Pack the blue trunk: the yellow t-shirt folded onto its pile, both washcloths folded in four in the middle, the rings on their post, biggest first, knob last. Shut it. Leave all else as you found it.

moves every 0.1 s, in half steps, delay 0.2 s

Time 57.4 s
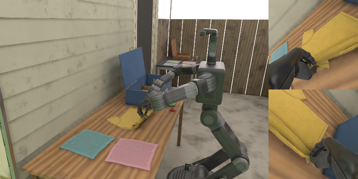C518 R542684680527596490410529533000t515545622i521557625m504553624r488551622l473553609e606612731 L521672620515599495592484466002t516455621i521438624m504437624r488439621l473437609e535612534

R518500495502500506500e508496506 L531492488502500504500
R518504493502500506500 L533500488502500504500
R518508493502500504500 L533504488
R518512493502500504500 L533508490502500504500e502500492
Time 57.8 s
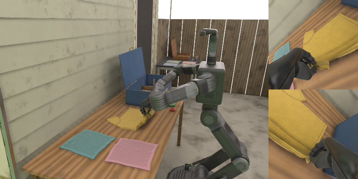C518 R545683679523597491409525534000t515545622i521557625m504553624r488551622l473553609e608611733 L527669618513599495593486466002t516454621i521438624m504437624r488439621l473437609e535612532

R516514495 L529510490e504502494
R514512495502500502500 L523512491
R510510497 L516510493
L508508496
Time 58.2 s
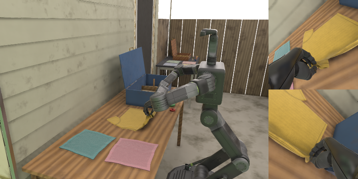C518 R548685678520598492408522534000t515545622i521557625m504553624r488551622l473553609e610612733 L533670616511599496593489466002t516454621i521438624m504437624r488439621l473437609e536612531

L504504500500500502500
hold
hold
hold
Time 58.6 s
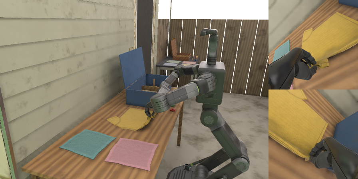C518 R550686677520598493408521534000t515545622i521557625m504553624r488551622l473553609e610613733 L535671615510599496593489466002t516454621i521438624m504437624r488439621l473437609e537613530

R496500500 L494500502500500498500
R492498502498500498500 L488498503
R488498503498500496500 L478496507498500496500
R484496505498500494500 L471498510498500496500
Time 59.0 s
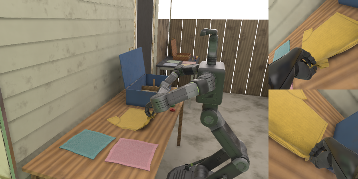C518 R549686677520598493408522534000t515545622i521557625m504553624r488551622l473553609e610613733 L534671615510599496593489466002t516454621i521438624m504437624r488439621l473437609e537613531

R480496505496500494500 L463498514498500494500
R476496507496500492500 L461498516498500494500
R478498507496500492500 L459496516498500494500
R478498507496500492500 L461498514498500494500
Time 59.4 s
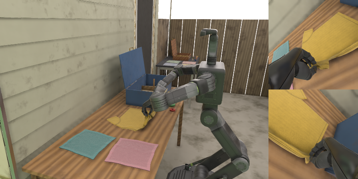C518 R546685678524597491409526534000t515545622i521557625m504553624r488551622l473553609e608612732 L528670617514599495593485466002t516454621i521438624m504437624r488439621l473437609e536612532

R480498507496500492500 L461500514498500494500
R480500505497500490500 L461502514496500494500e491490519
R482502505497500490500 L461504514496500494500e491492523
R482502505497500490500 L463508514496500492500e491494523
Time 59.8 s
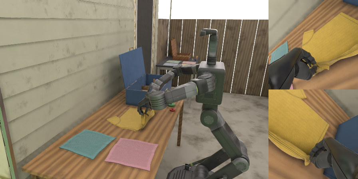C518 R542685680530595489411532533000t515545622i521557625m504553624r488551622l473553609e605611731 L520670620518598494592480466002t516454621i521438624m504437624r488439621l473437609e535611535

R484502505496500492500 L465516514497500490500
R484504503496500492500 L465522514497500490500
R484506505496500492500 L463528512496500492500
R486508503497500490500 L465530512496500492500
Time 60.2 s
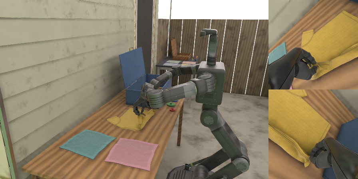C518 R538685680537592486414539532000t515545622i521557625m504553624r488551622l473553609e602611728 L513672623525597491591474467002t516454621i521438624m504437624r488439621l473437609e533610540

R486508503497500490500 L467532512496500492500
R488508503497500490500e481496485 L467530512497500490500
R488508503496500492500 L469530512497500490500
R488508503498500492500 L469528510497500490500
